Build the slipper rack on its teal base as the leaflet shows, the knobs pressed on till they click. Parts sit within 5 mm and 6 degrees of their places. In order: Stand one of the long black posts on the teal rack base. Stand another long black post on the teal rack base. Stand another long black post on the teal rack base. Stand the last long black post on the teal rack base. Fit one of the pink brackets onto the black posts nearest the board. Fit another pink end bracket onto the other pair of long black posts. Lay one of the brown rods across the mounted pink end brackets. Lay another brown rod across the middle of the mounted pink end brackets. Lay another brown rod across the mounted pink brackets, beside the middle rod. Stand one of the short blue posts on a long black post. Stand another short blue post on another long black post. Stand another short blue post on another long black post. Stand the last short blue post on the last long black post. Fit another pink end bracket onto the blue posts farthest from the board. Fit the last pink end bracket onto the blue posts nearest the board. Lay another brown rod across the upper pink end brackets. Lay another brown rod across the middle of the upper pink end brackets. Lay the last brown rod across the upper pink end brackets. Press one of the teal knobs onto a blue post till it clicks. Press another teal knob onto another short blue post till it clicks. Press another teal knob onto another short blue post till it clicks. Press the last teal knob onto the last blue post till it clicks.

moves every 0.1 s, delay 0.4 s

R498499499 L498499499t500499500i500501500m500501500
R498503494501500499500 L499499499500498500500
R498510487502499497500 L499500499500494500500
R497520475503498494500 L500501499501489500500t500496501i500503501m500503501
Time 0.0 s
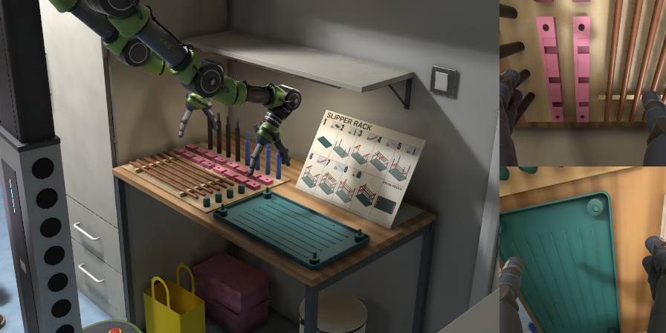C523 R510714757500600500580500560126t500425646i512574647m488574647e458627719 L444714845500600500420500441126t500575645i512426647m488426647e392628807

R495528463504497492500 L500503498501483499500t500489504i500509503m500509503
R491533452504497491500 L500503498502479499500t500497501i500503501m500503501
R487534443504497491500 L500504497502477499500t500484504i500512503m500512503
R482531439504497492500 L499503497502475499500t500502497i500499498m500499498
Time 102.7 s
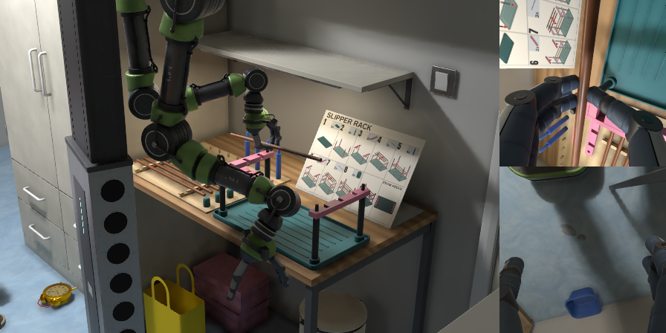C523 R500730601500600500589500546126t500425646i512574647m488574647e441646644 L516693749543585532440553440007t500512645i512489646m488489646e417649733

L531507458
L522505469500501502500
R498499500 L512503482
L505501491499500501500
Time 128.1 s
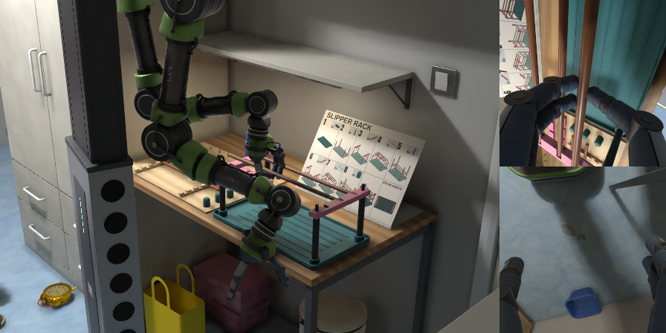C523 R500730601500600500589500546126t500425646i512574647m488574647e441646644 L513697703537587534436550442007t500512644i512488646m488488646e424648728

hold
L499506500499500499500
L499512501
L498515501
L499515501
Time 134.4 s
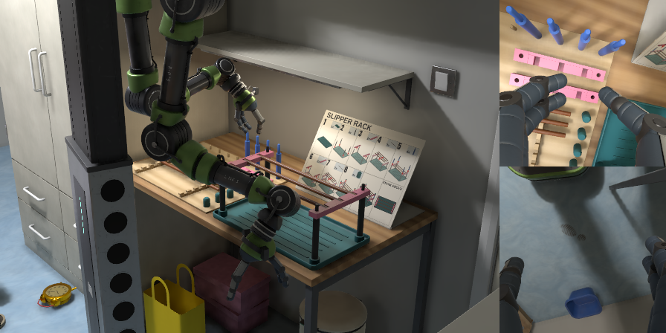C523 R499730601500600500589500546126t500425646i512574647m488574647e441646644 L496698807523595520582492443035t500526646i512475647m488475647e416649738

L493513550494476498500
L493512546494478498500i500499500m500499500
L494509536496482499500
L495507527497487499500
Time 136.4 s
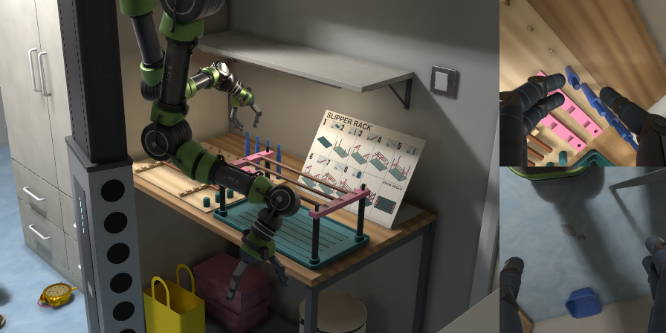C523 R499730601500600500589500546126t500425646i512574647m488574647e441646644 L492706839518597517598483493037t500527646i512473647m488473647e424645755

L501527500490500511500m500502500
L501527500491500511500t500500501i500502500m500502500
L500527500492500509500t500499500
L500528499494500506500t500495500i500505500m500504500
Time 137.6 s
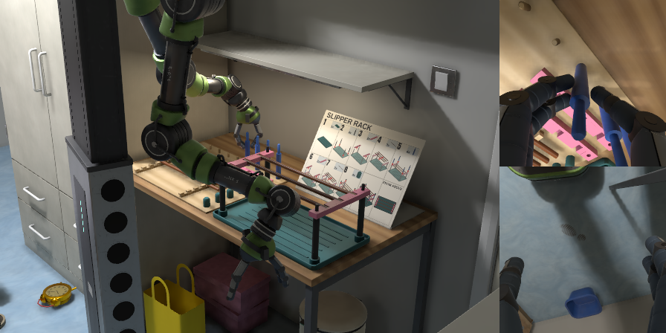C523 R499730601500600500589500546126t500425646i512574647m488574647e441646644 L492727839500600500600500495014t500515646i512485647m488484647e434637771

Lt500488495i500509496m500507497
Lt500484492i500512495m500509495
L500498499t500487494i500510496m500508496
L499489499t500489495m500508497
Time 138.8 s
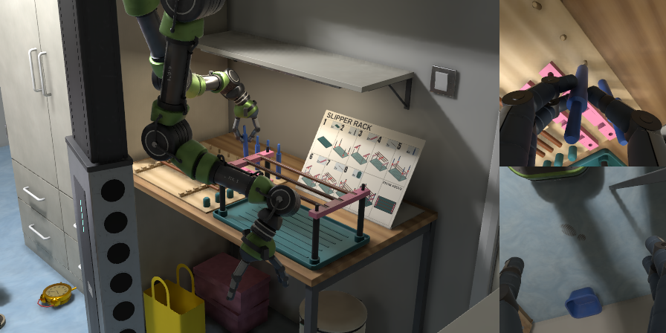C523 R499730601500600500589500546126t500425646i512574647m488574647e441646644 L489717836501600500600499496009t500512645i512486647m488486646e429642764

L516463435
L518464434
L519464434
L519464434
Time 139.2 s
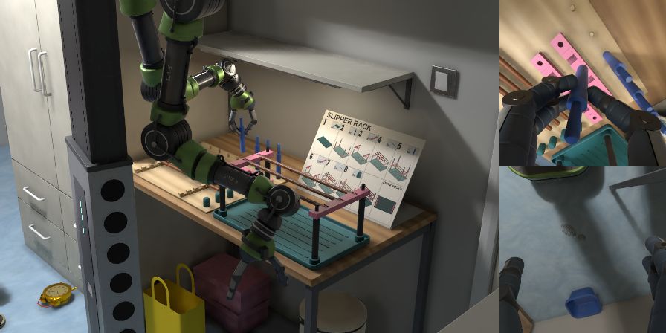C523 R499730601500600500589500546126t500425646i512574647m488574647e441646644 L488705821500600500600500496008t500511645i512486647m488487646e423646750

L519463435
L518462435
L518462436
L516464439
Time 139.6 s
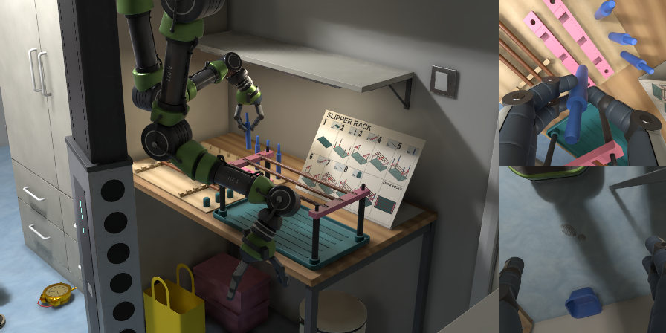C523 R499730601500600500589500546126t500425646i512574647m488574647e441646644 L495694801500600500600500496008t500511645i512486647m488487646e418648739

L515466445
L511473456
L508479467
L504488480
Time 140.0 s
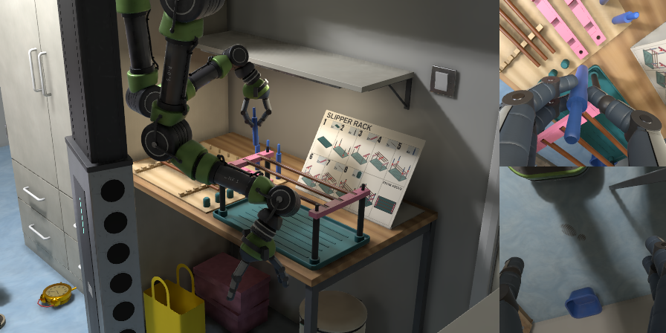C523 R499730601500600500589500546126t500425646i512574647m488574647e441646644 L501682781500600500600500496008t500511645i512486647m488487646e414649734

L502493490
hold
hold
hold
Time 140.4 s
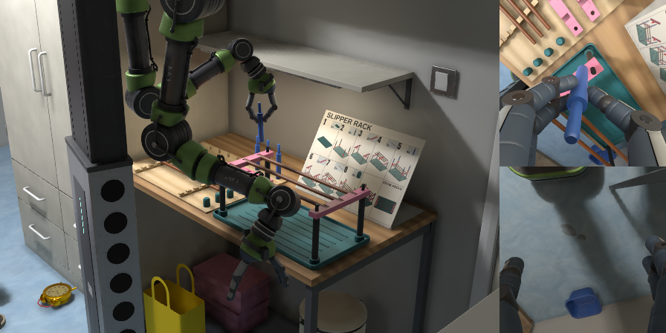C523 R499730601500600500589500546126t500425646i512574647m488574647e441646644 L504675769500600500600500496008t500511645i512486647m488487646e414649734

hold
L508503499501501502500
L516507499501501504500
L518511499502501505500t500486494m500512495
L514514499
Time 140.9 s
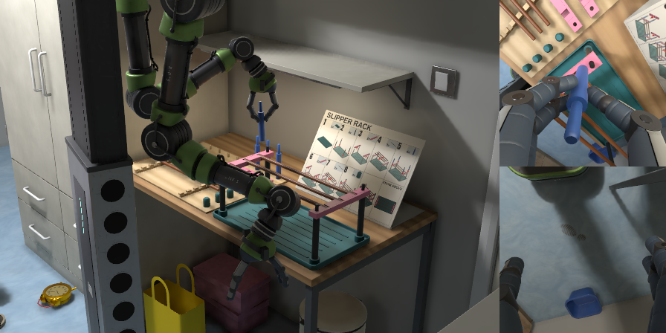C523 R499730601500600500589500546126t500425646i512574647m488574647e441646644 L504674768500600500600500496008t500511645i512486647m488487646e414649734

L508516499
L503517499
L500518500
L499517500500500500500
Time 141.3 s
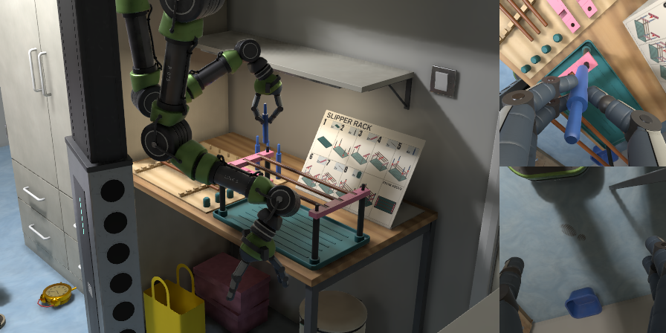C523 R499730601500600500589500546126t500425646i512574647m488574647e441646644 L509677768496600501600504495008t500511645i512486647m488487646e419648736

L499513500
hold
hold
hold
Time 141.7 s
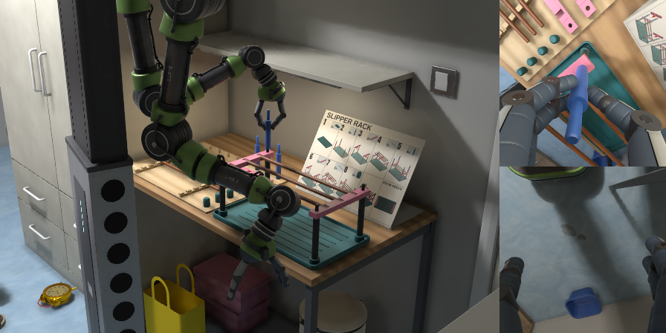C523 R499730601500600500589500546126t500425646i512574647m488574647e441646644 L510683768495600502600505495008t500512645i512486647m488487646e418648736

hold
hold
hold
L498500500
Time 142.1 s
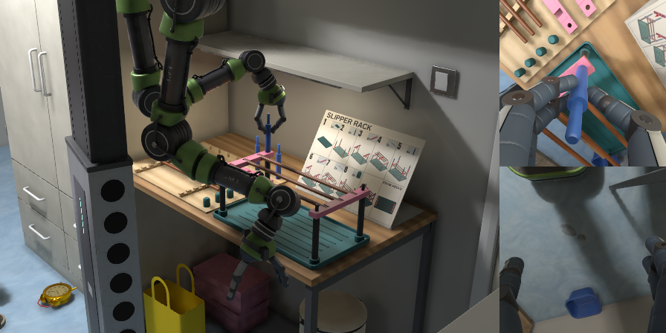C523 R499730601500600500589500546126t500425646i512574647m488574647e441646644 L510685768495600501600505495008t500511645i512486647m488487646e418648735

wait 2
Lt500493497i500508497m500506497
L499499500t500500501i500501500m500501500
Lt500501500i500499500m500498500
Lt500502500i500497500m500497500
Lt500503499i500496500m500496500
Lt500509500i500492500m500492500
Lt500509500m500492500
Li500496499m500496500
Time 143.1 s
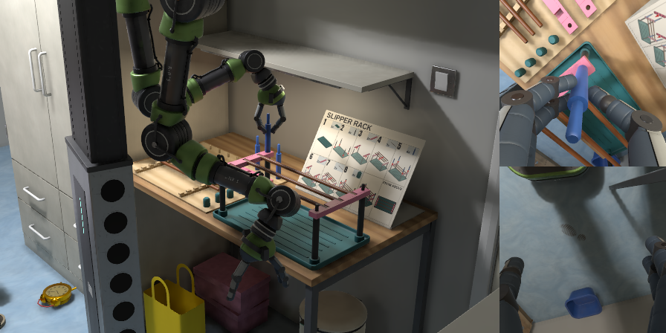C523 R499730601500600500589500546126t500425646i512574647m488574647e441646644 L510685768495600501600505495012t500514646i512484647m488485646e418648735

L499498499t500502500i500500499m500500501
L499488499i500501500m500501500
L500476499t500503500i500497500m500497500
L501462500m500497500
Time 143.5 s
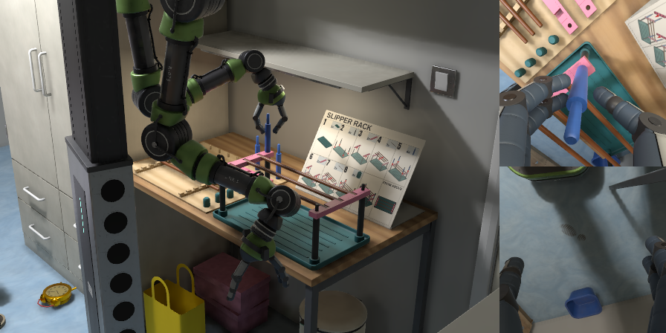C523 R499730601500600500589500546126t500425646i512574647m488574647e441646644 L510685768495600501600505495028t500522645i512478647m488477646e418648735

L501453500t500504500i500496500m500496500
L500453501t500503500i500497500m500497500
L497460503501500499500
L494475508501500498500
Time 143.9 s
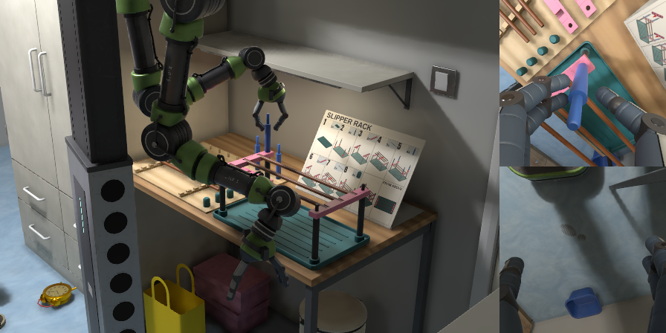C523 R499730601500600500589500546126t500425646i512574647m488574647e441646644 L510679768495600501600505495031t500525645i512476646m488476647e420648736

L490491514502499497500t500501500
L488508524503499496500
L488522534504500495500
L488534544504500493500
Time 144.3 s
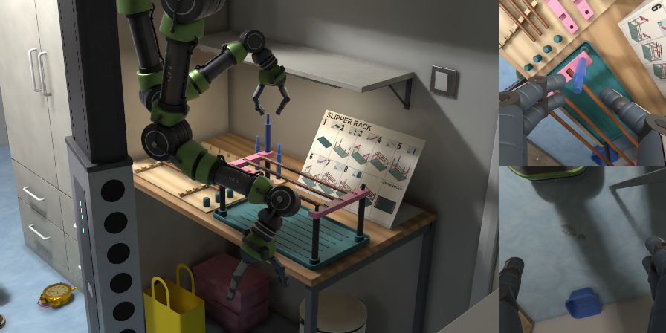C523 R500730601500600500589500546126t500425646i512574647m488574647e441646644 L510666769496600502600504495037t500527645i512474646m488473647e424648738

L489541552505500492500
L490545557505500492500
L491545559505500493500
L492544561505501493500
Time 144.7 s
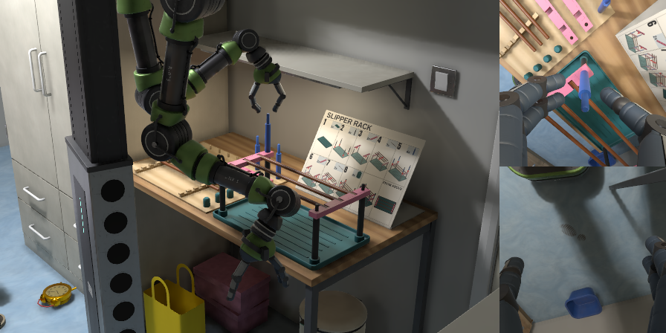C523 R499730601500600500589500546126t500425646i512574647m488574647e441646644 L507671778501600505600499495038t500528645i512473646m488473647e420648737

L493543562505501494500
L493542563504500494500
L492541562504500495500
L492538559504500495500
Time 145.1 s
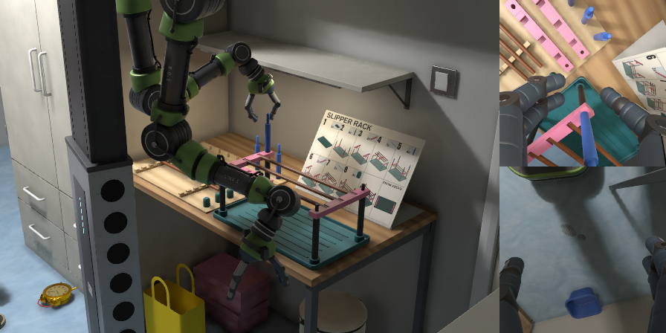C523 R499730601500600500589500546126t500425646i512574647m488574647e441646644 L505685796509599510600492495038t500528645i512473646m488473647e418648738

L492534553504500495500
L493527543
L495520531
L496511518
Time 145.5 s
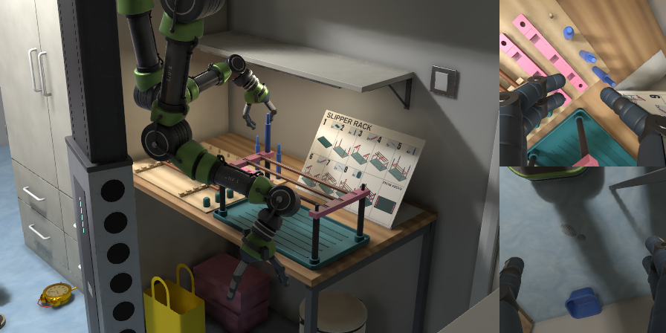C523 R499730601500600500589500546126t500425646i512574647m488574647e441646644 L503698816514598513599486494038t500528645i512473646m488473647e421648744

L498505509501500499500
hold
hold
hold
